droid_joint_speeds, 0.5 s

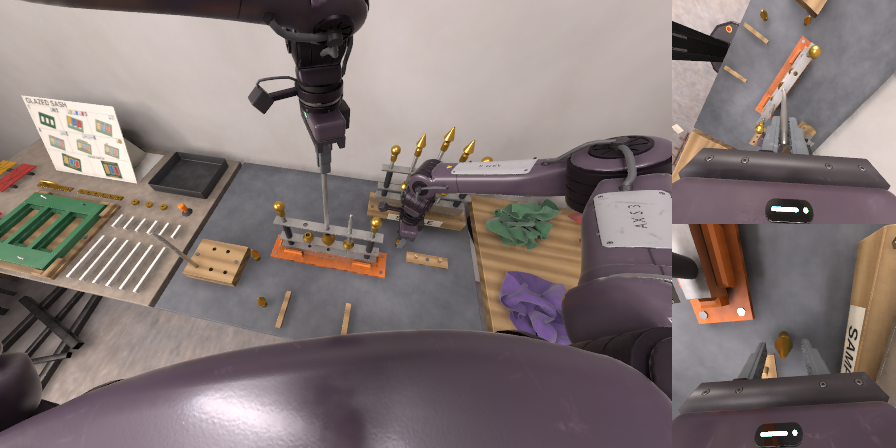R joints 87 43 -124 85 -54 1 61, 488 -274 904, -1 0 -100, 95 -30 -1, 50. L joints 135 3 -116 86 -70 46 -87, 473 -23 1273, 0 0 -100, 98 21 0, 11. Torso joints 881. Base. Camera 128 -9 1579, 55 -6 -84, -11 -99 0

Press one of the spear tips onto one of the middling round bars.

[-0.16, -0.07, 0.00, -0.14, 0.12, -0.03, -0.04, 0.91, -0.18, 0.03, -0.02, 0.11, 0.11, -0.22, 0.11, 1.00, 0.007, 0.000, 0.000, 0.000]
